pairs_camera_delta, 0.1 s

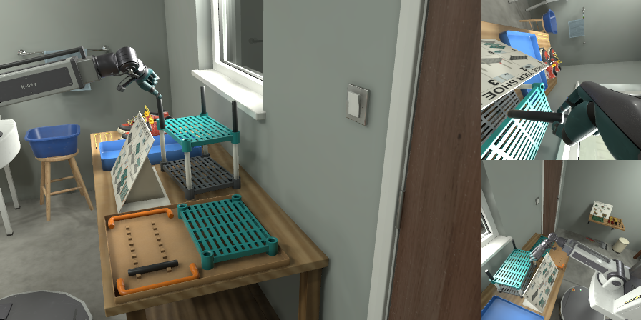R -314 -246 1666, 60 57 56, -43 -35 83, 0, tips 14 34 122, 16 64 123, 7 32 74, -8 30 66, -17 31 59. Base. Camera 738, -2 -93 -36

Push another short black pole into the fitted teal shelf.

position x=-12 y=-33 z=+53 rotation rx=+0.0 ry=+1.9 rz=+0.7 grip=+1 thumb thumb_x=+1 thumb_y=+7 thumb_z=-2 index index_x=+1 index_y=-7 index_z=-1 middle middle_x=+0 middle_y=+0 middle_z=+0 ring ring_x=+0 ring_y=+0 ring_z=-2 little little_x=+1 little_y=+0 little_z=+1 | base forward=+0 left=+0 turn_left=+0.0
